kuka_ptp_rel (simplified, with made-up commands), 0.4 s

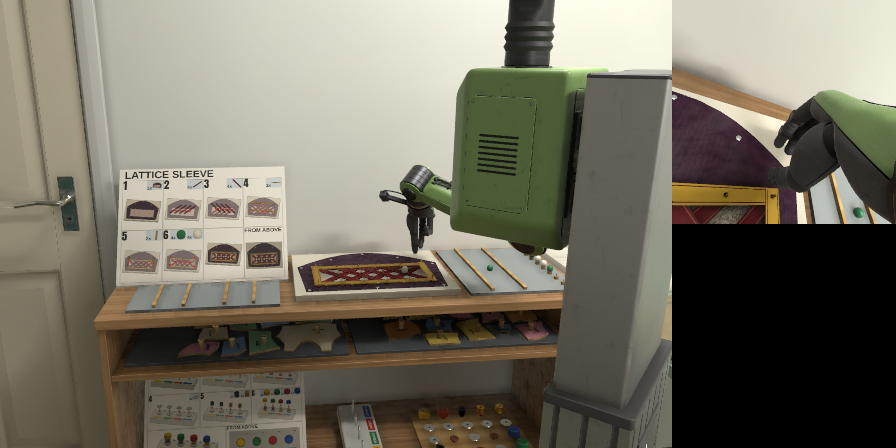R joints 10 37 100 -95 66, 479 -460 66, 1 -4 -100, 37 -93 4, 24, tips 15 27 125, 24 66 125, 7 66 125, -10 40 66. Torso joints 750. Base. Camera -272 849 548, 59 -76 -27, -79 -61 0

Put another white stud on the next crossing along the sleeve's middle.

PTP_REL {A1 4.34, A2 2.48, A3 -9.06, A4 -1.74, A5 6.68}
GRIP(24.3)
